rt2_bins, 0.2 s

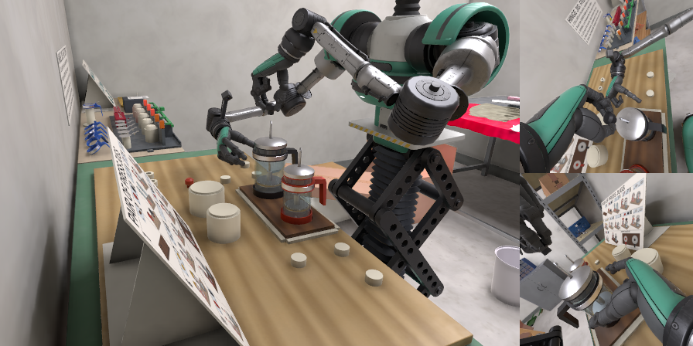R 420 -91 139, -60 72 -34, 77 64 0, 96, tips 15 -12 123, 24 104 125, 7 105 125, -10 40 66, -22 39 60. L 390 -40 283, 0 0 -100, -58 82 0, 19, tips 15 -27 124, 24 -61 126, 6 -61 125, -10 -43 55, -22 -42 51. Base. Camera 799 831 466, -38 -85 -36, -92 40 1

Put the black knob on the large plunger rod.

0 128 128 128 128 128 128 0 128 128 128 128 128 128 128 128 128 128 128 128 128 128 128 125 124 128 128 128 128 245 128 128 128 128 128 128 128 128 128 128 128 128 128 128 128 128 128 128
